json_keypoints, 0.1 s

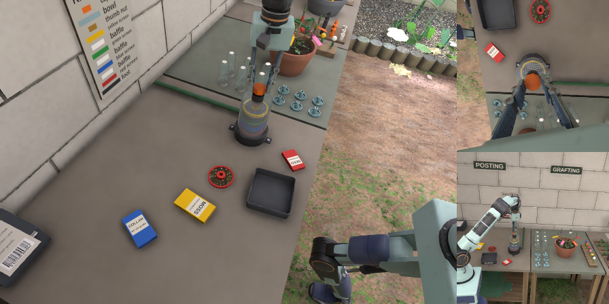R 531 -327 209, 0 0 -100, 98 20 0, 36. Base. Camera 468 301 666, 13 -62 -78, -95 -30 8
{"arm": {"points": [530.8, -327.0, 329.2, 503.3, -332.5, 209.2, 557.8, -321.1, 209.1]}, "base": [0.0, 0.0, 0.000]}

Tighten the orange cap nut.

{"arm": {"points": [530.8, -327.1, 329.2, 508.4, -320.8, 209.2, 552.8, -332.8, 209.2]}, "base": [0.0, 0.1, 0.000]}
